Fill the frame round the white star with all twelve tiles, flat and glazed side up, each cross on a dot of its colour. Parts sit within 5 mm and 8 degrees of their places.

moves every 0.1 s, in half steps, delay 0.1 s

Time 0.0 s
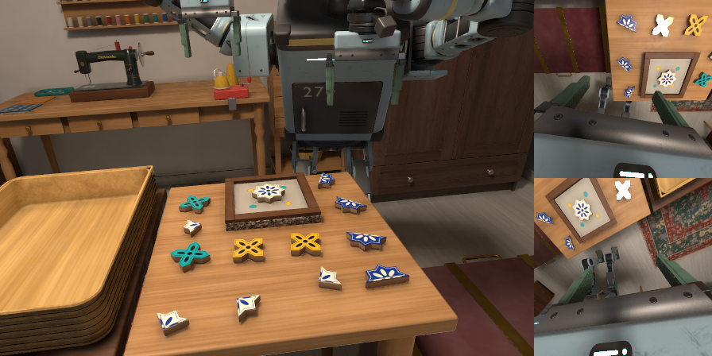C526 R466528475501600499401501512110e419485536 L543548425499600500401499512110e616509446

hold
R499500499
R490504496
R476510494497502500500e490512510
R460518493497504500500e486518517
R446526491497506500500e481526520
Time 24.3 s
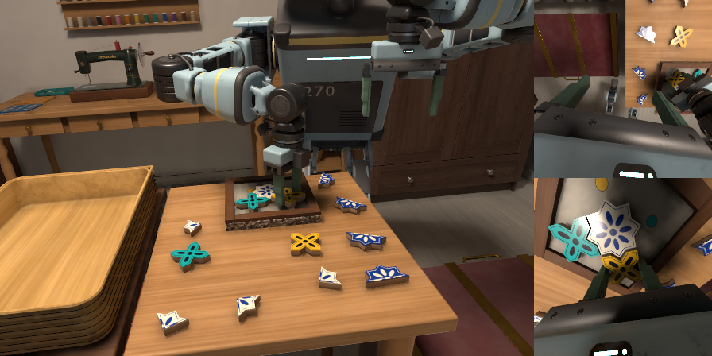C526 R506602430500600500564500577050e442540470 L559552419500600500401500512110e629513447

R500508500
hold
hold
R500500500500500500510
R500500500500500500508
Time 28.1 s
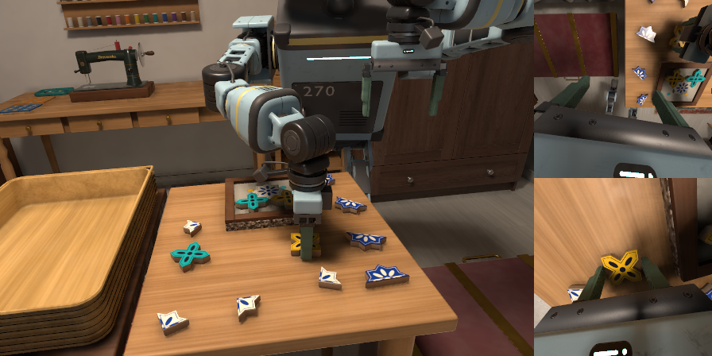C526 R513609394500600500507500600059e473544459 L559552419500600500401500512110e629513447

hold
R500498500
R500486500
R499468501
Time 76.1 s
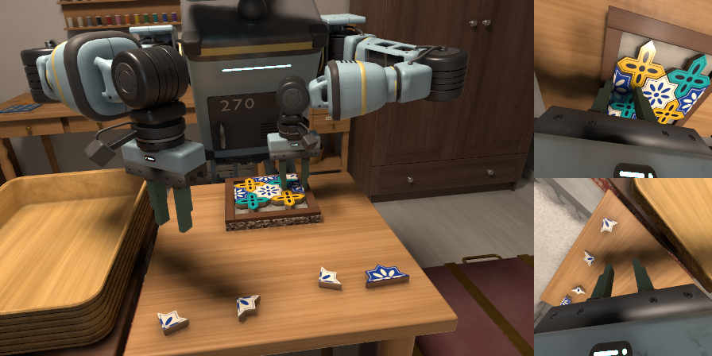C526 R461576365500600500413500549034e404527416 L510600440499600501401500489038e587539444

hold
hold
L501492499
L501480496
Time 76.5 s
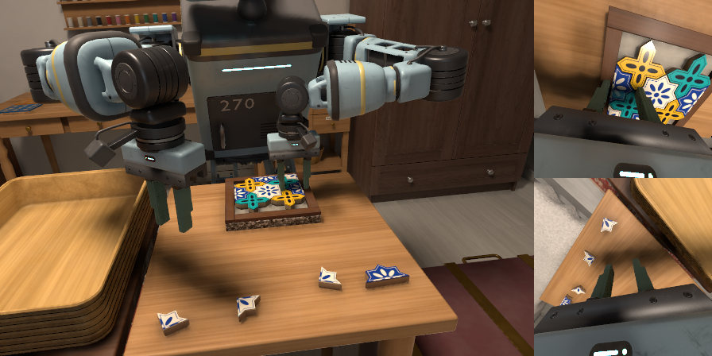C526 R461576365500600500413500549034e404527416 L510600440500600500401500489045e587539444

L509474481499498499523e509474503
L521476457
L532482434
L538490418501498501500
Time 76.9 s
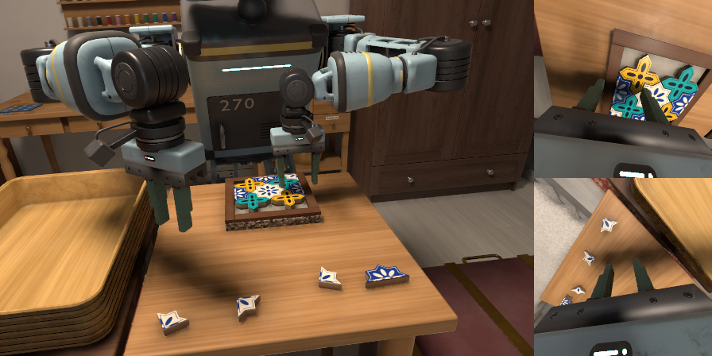C526 R461576365500600500413500549034e404527416 L513595434501600499401500489068e588535444

L545496408
L546500404500498500500
L546502404499496499500
L546502404
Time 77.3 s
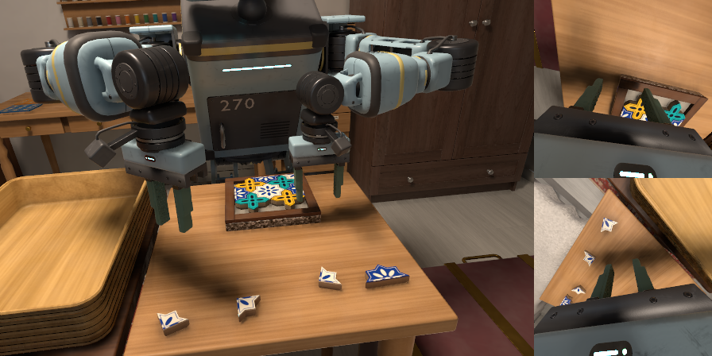C526 R461576365500600500413500549034e404527416 L523594414500600500401500487068e592535447

L545506405499496499500
L545510405e486500492
L543514407499496501500e477502487
L541518409
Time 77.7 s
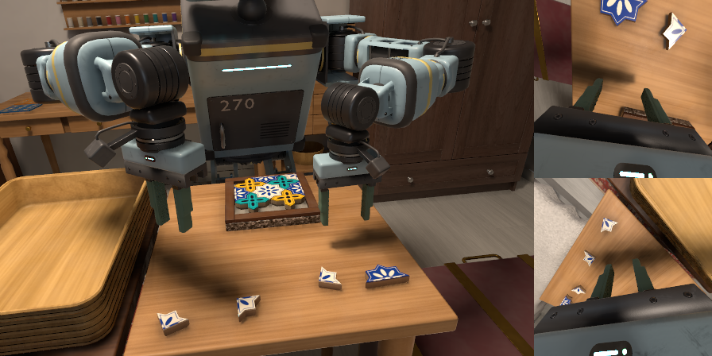C526 R461576365500600500413500549034e404527416 L533596393500600500401500484068e590536445

L540522417499498499500
L533522430499498499500
L525516441
L518512454497498500500
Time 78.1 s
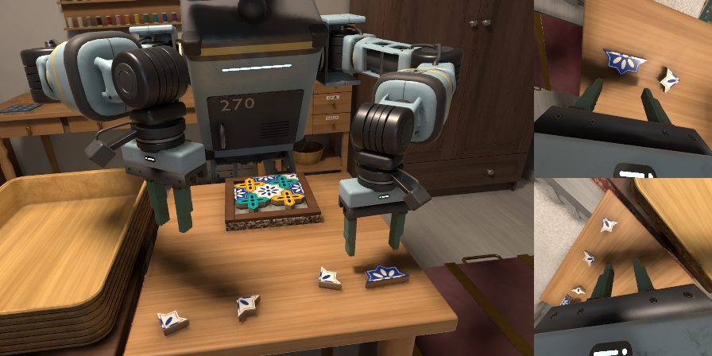C526 R461576365500600500413500549034e404527416 L541600377500600500402500482068e583538442

L512512473
L505512488
L500510497
L499508499
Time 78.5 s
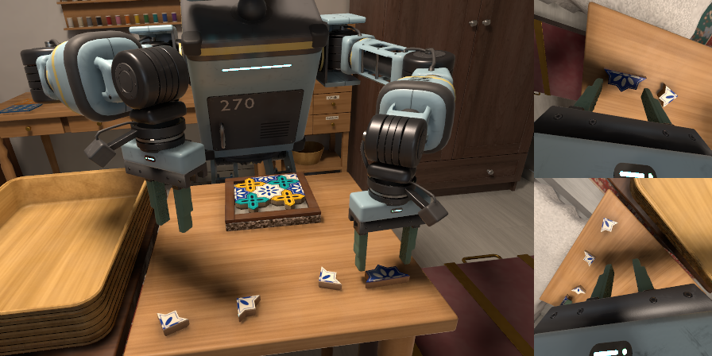C526 R461576365500600500413500549034e404527416 L543603372500600500402500482068e578540440

hold
hold
hold
L500508503
L500516503
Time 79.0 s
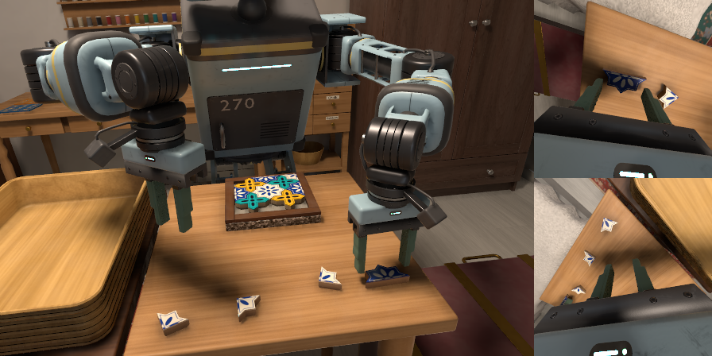C526 R461576365500600500413500549034e404527416 L543603372500600499402500482068e578540440

L501518501
L500514500
hold
L499504501
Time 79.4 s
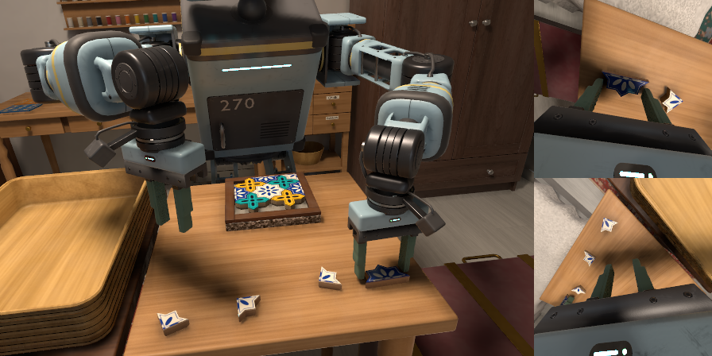C526 R461576365500600500413500549034e404527416 L543607372500600499402500482068e578542440

L500502500500500500475
hold
hold
hold
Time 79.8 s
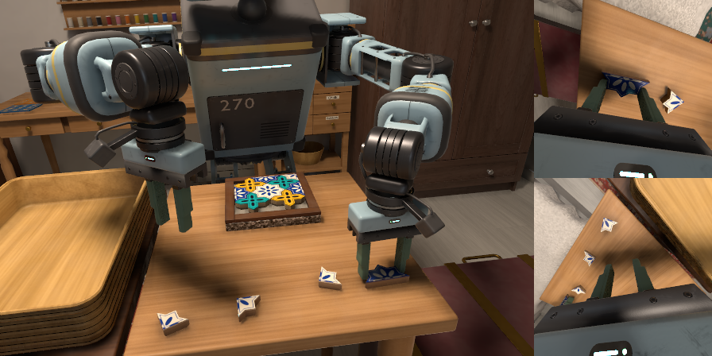C526 R461576365500600500413500549034e404527416 L543607372500600499402500482054e578542440

L500496500
L500484500
L499468501
L492450509503500500500
L481438520
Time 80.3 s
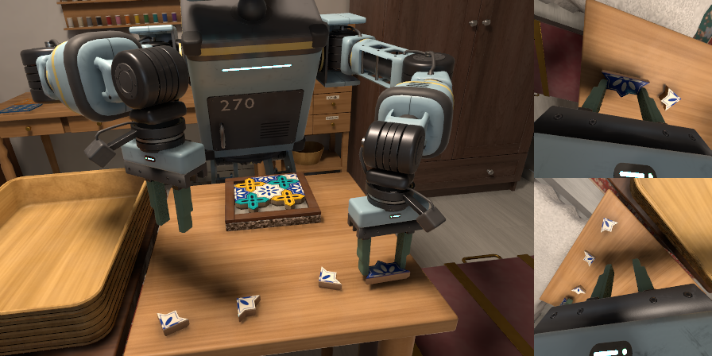C526 R461576365500600500413500549034e404527416 L543604372500600499402500482054e579540440

L462440544
L444456566500502500500
L432476579
L429490582500504500500
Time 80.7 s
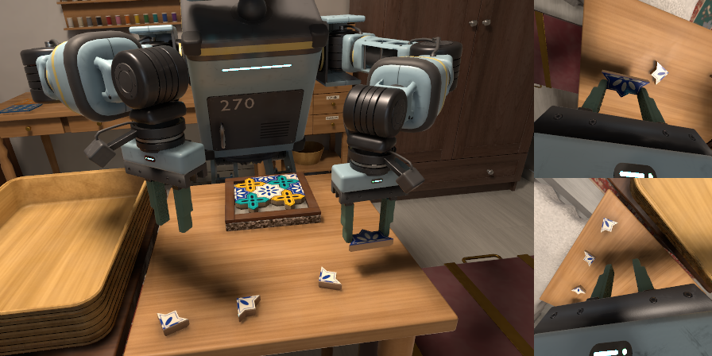C526 R461576365500600500413500549034e404527416 L536592381500600500402500482054e582534442

L426500582e500492500
L425502583501504501500
L425502583
L428502580501504501500
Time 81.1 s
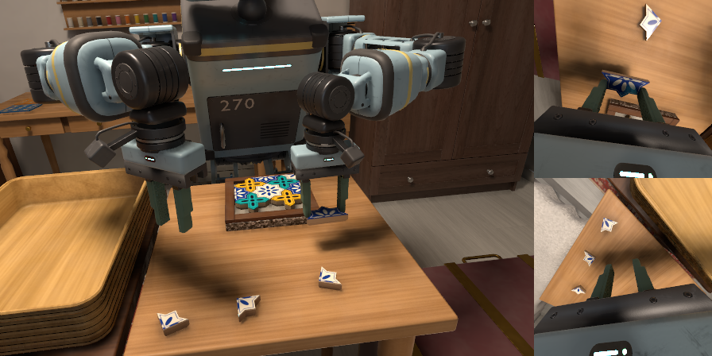C526 R461576365500600500413500549034e404527416 L520591398500600500401500485054e583533442

L429502579
L433502574500504500500
L443502564
L454504553
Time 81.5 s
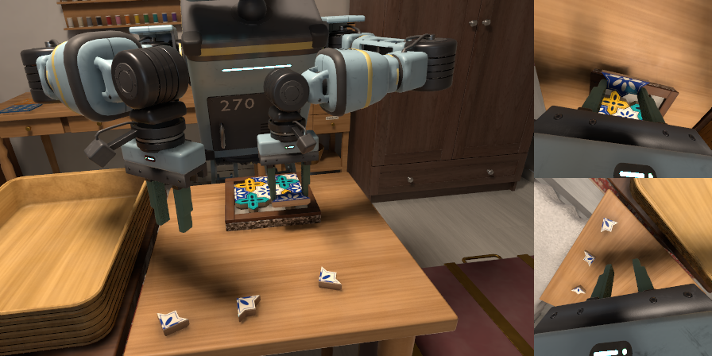C526 R461576365500600500413500549034e404527416 L504591415500600499401500487054e577533440

L467508538501502501500
L480510525
L489512512
L497512503
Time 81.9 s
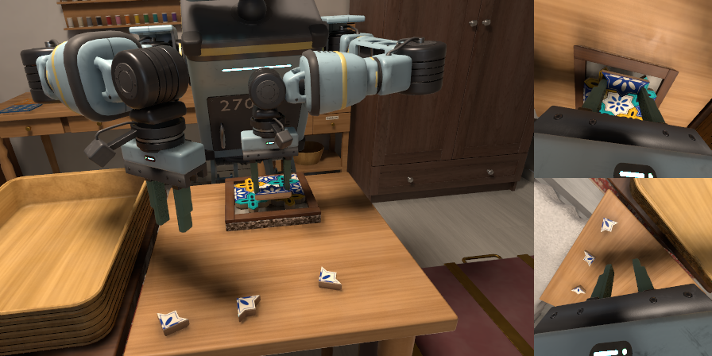C526 R461576365500600500413500549034e404527416 L497593424500600500401500489054e572534438

L500512500
L501508499
hold
hold
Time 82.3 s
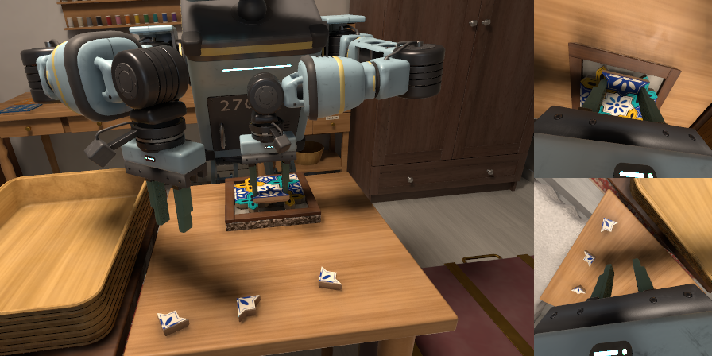C526 R461576365500600500413500549034e404527416 L496595424500600500401500489054e572536438

L500500500
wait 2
L500502500
L500504500
L500506500
L500508500
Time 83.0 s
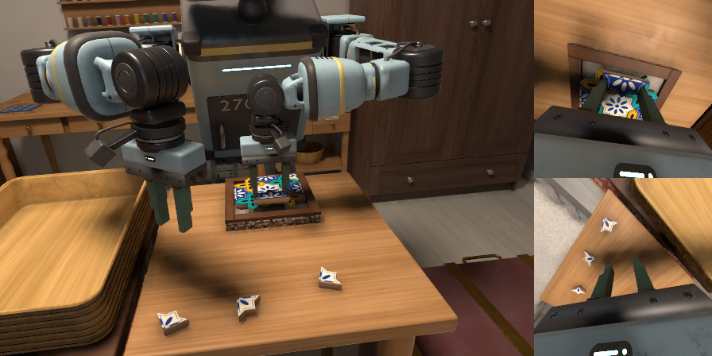C526 R461576365500600500413500549034e404527416 L496596424500600500401500489054e572536438

L500508500
L500508500
L500508500
L500510500
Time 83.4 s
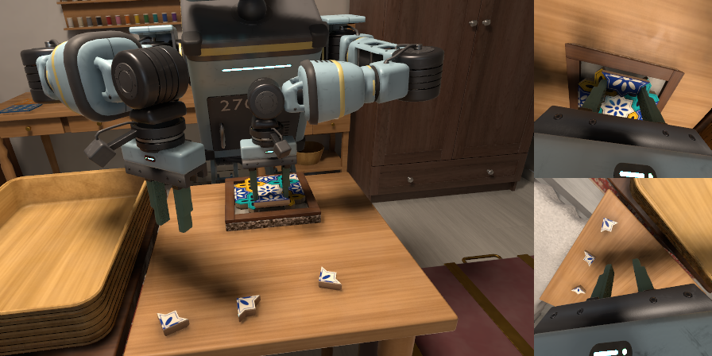C526 R461576365500600500413500549034e404527416 L496598424500600500401500489054e572537438

L500510500
L500510500
Le496496499
L499502501
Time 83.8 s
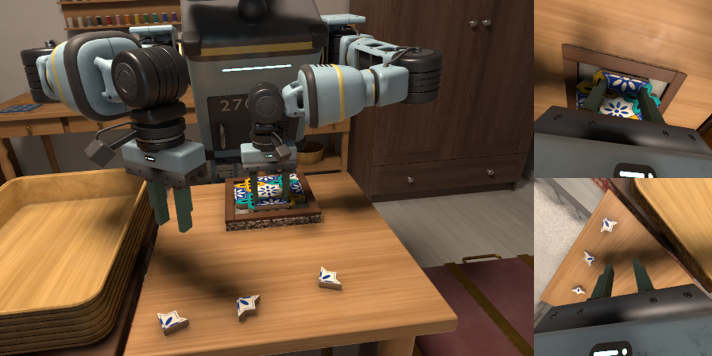C526 R461576365500600500413500549034e404527416 L496600424500600500401500489054e572538438

hold
L500500500
hold
L500500500500502500510
L500500500500502500508
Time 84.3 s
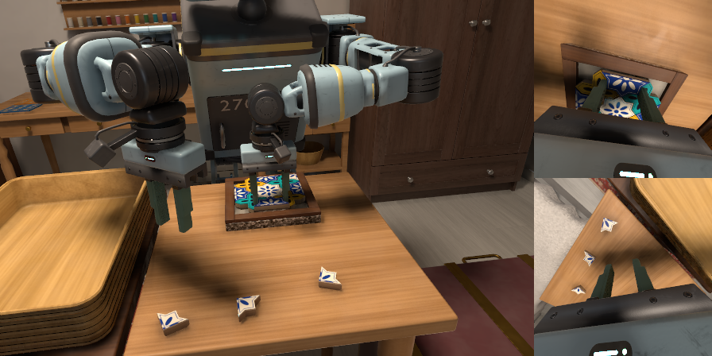C526 R461576365500600500413500549034e404527416 L496600424500600500401500489054e572538438

hold
hold
L501494499
L501482496
L508476483500502500477
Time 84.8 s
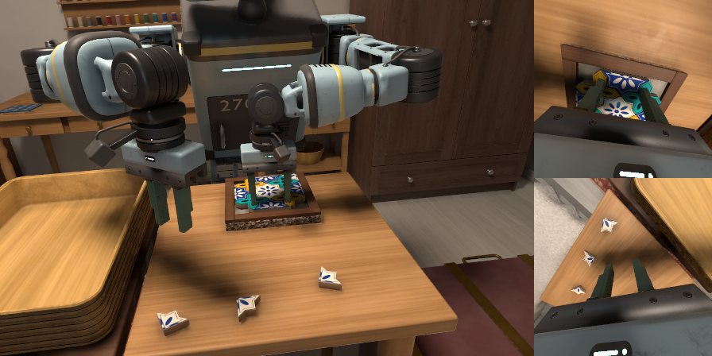C526 R461576365500600500413500549034e404527416 L496600424500600500401500490062e572538438

L517476464500504500500
L528482441500508500500
L533490424501512499500
L538496412500514500500
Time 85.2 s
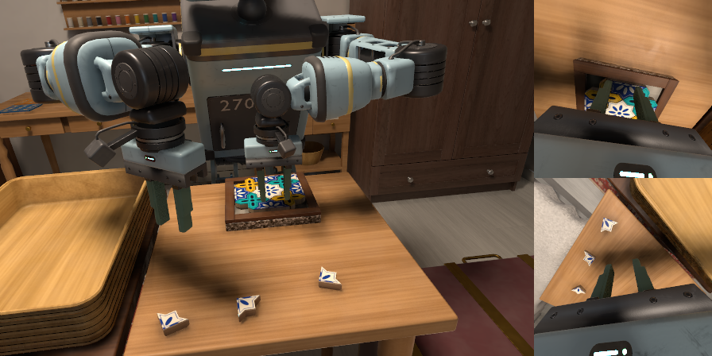C526 R461576365500600500413500549034e404527416 L500595417500600500400500493039e574535438

L539500411500518500500
L541504409500520500500
L541508409499520499500
L538514412497520500500
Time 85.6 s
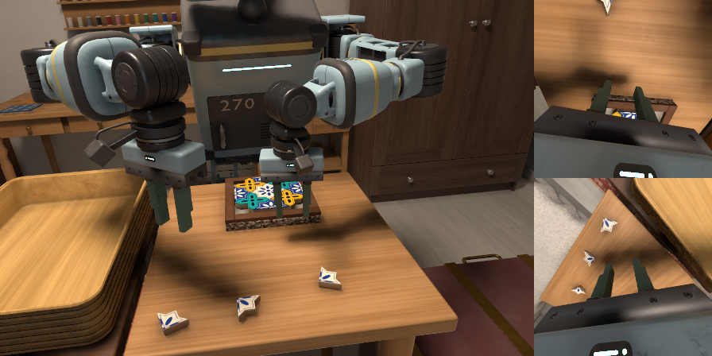C526 R461576365500600500413500549034e404527416 L509595398500600501400500506039e573536438

L537518417499518501500
L534522422500516500500
L529522434499516499500
L522518450499512499500
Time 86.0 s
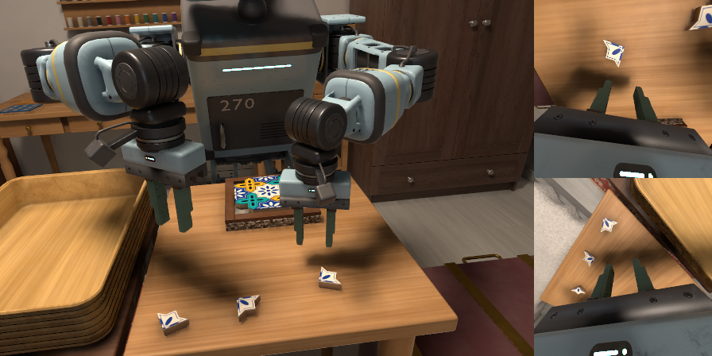C526 R461576365500600500413500549034e404527416 L517598380500600501402500519039e568538437

L517514461497508500500
L510514474
L504512487499502499500
L500510497
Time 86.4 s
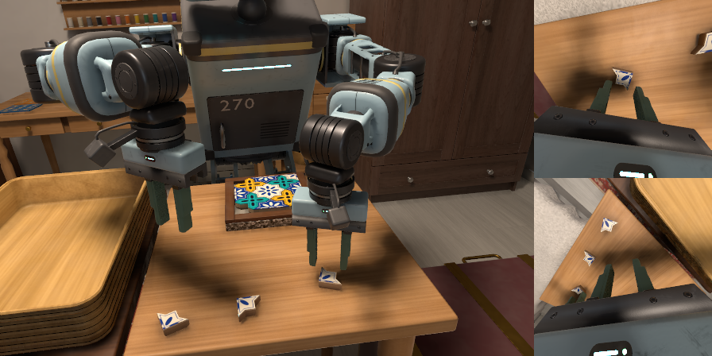C526 R461576365500600500413500549034e404527416 L521602371500600500403500525039e562540436

L500506500
L500504500
hold
hold
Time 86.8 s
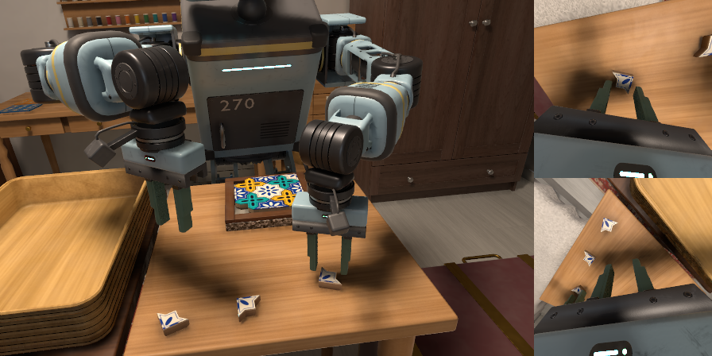C526 R461576365500600500413500549034e404527416 L521603371501600500403501526039e561541436

hold
L500508503
L500514503
L501516501
L500514500
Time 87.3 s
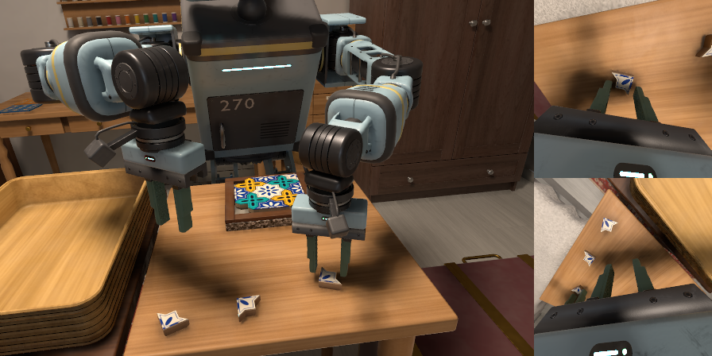C526 R461576365500600500413500549034e404527416 L521605371501600500403501525039e562542436

hold
L500504500
L500500500500500500475
hold
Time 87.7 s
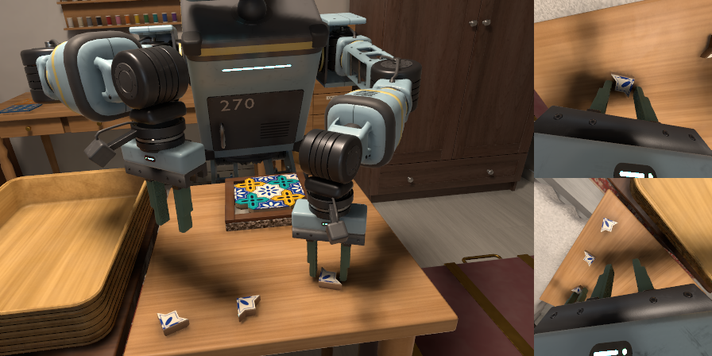C526 R461576365500600500413500549034e404527416 L521607371501600500403501525039e561543436

hold
hold
L500498500
L500486500
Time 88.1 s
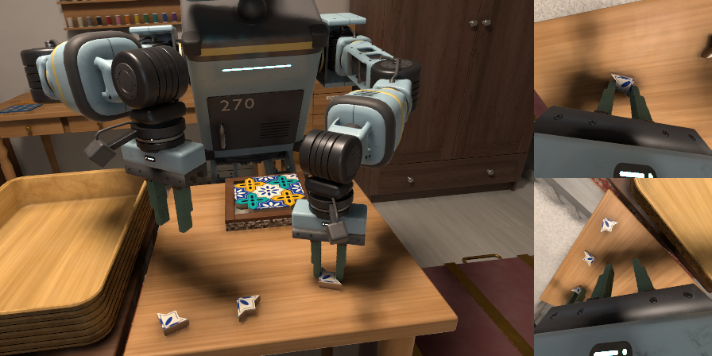C526 R461576365500600500413500549034e404527416 L521607371501600500403501525026e561543436

L500470500500498503500
L495452506
L485442519
L467444541500496500500e520462502
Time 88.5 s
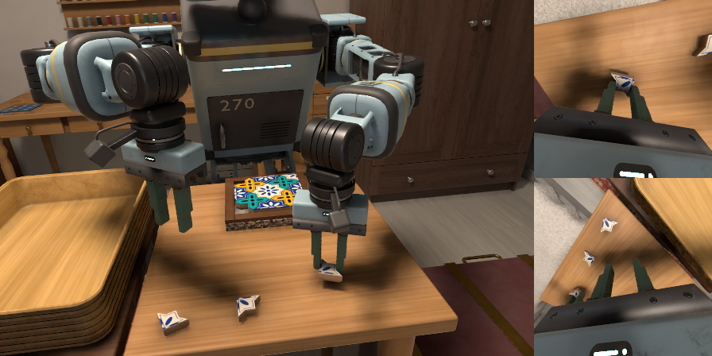C526 R461576365500600500413500549034e404527416 L520601372499600500403499525026e563540436

L451456564501492499500
L442472577501488499500
L438490581501486501500
L436498583501484501500
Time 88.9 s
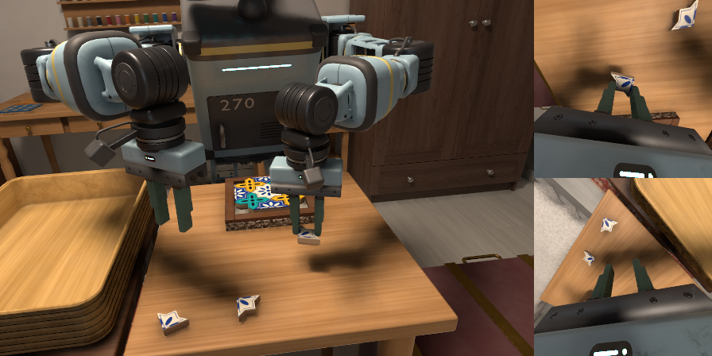C526 R461576365500600500413500549034e404527416 L511591384500600500402500520026e567533437

L435502584500482500500
L434502583500480500500
L435502581501480501500
L438502579501482501500
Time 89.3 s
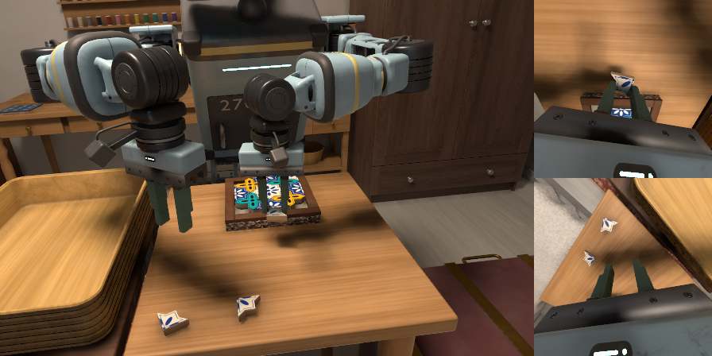C526 R461576365500600500413500549034e404527416 L497591401500600499400500506026e566533436

L442502574500484500500
L450502563500486500500
L462504549500488500500
L472508536501492501500
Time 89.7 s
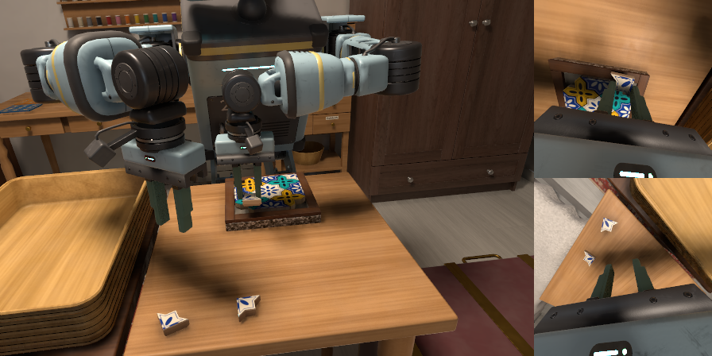C526 R461576365500600500413500549034e404526416 L484592417500600499400500494026e559533435

L481512523501494501500
L492512512
L497512503
L500510500
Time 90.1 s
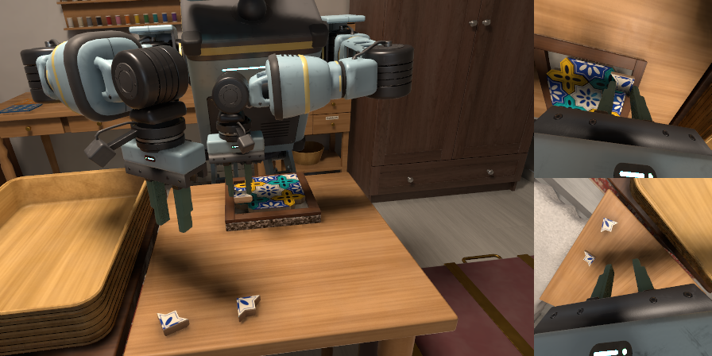C526 R461576365500600500413500549034e404526416 L480594423499600500401499489026e556535435

L500508500
hold
L501502499
hold
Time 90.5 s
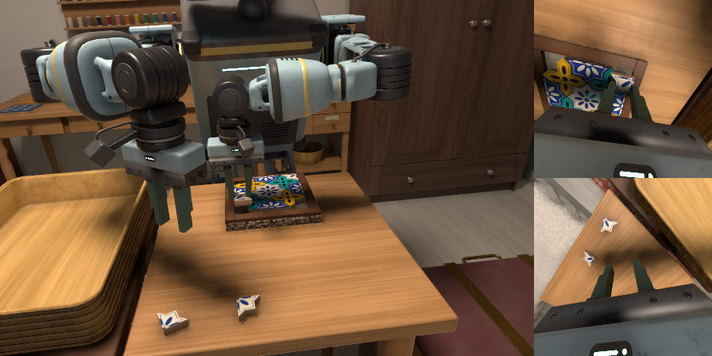C526 R461576365500600500413500549034e404526416 L480595423499600500401499489026e556536435

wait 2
L500502500
L500506500
L500510500
L499512501
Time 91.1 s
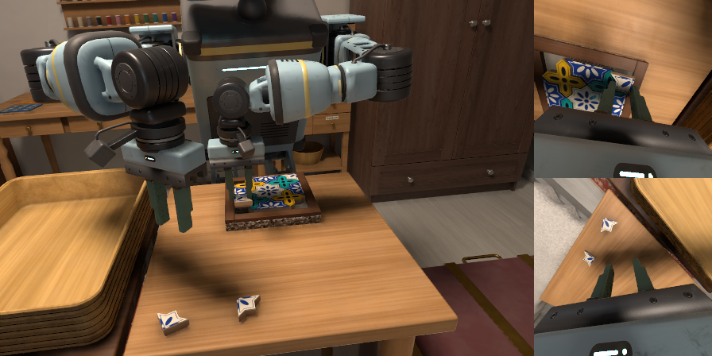C526 R461576365500600500413500549034e404526416 L480596423499600500401499489026e556536435

L499510501
L500510500
L500510500
L500510500
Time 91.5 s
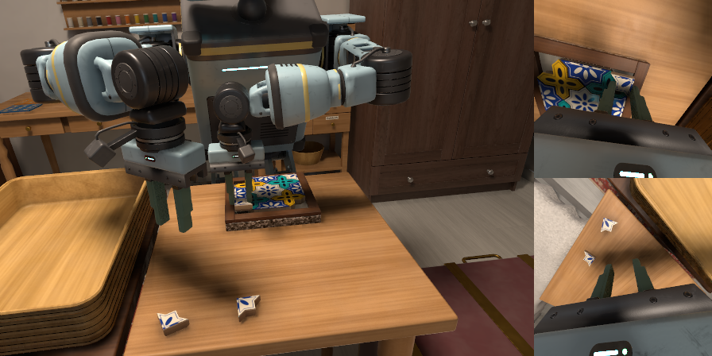C526 R461576365500600500413500549034e404526416 L480599423499600500401499489026e556538435

L500508500
Le496492499
hold
hold
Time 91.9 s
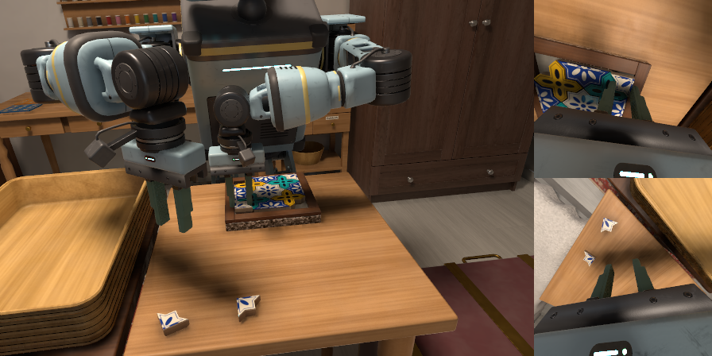C526 R461576365500600500413500549034e404527416 L480600423499600500401499489026e556538435

L500500500500500500500
R500504494500504500506 L500500500500500500510
R501512487500512500500 L500500500500500500508
R501524476500522500500 L501494499
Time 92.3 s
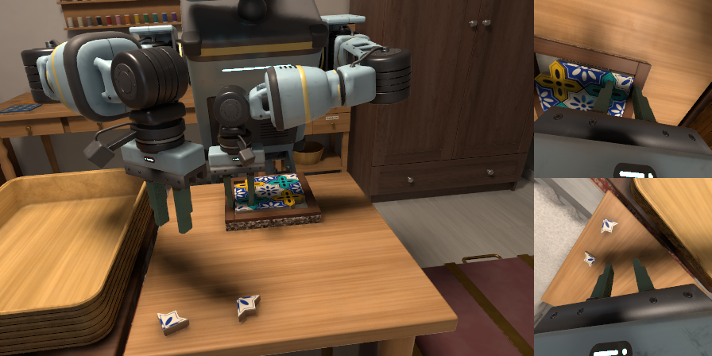C526 R461576364500600500414500551040e404527416 L480600423499600500401499489036e556537435

R502536463500528500500 L503482497501500499500
R501546455499534499500 L517470491
R501558452499536499500 L536468482
R501560455499536499500 L558470473
